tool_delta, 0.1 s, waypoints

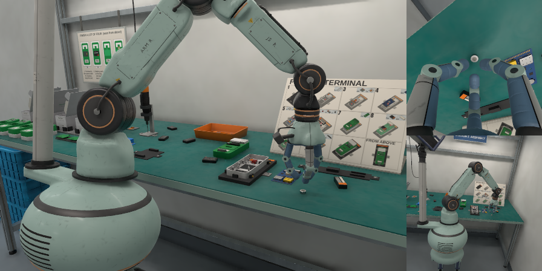R 252 321 775, -1 100 0, 6 0 100, 21, tips 0 -18 147, 16 9 146, -16 9 146. Base. Camera 1172, -1 25 97, 100 4 0

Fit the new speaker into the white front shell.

R499501530500499499500t500499500i500500500m500500500 B500500500
